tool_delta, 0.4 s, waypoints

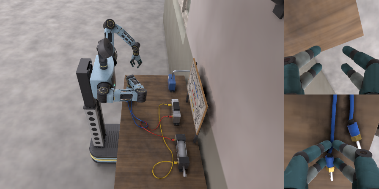R -86 1467 1388, 0 100 -3, -99 0 -11, 0, tips 18 -8 132, 19 9 132, -19 10 131, -19 -16 131. L -44 1332 1692, -1 100 0, -92 -1 40, 36, tips 19 26 131, 19 -26 131, -19 -26 131, -19 26 131. Base. Camera 2342, 1 72 69, 100 -1 0

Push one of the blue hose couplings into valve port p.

R535468426499500530499t501519489i500471482m500475485r500526487 L500500500500500500501t500500500i500500500m500500500r500500500 B500500500
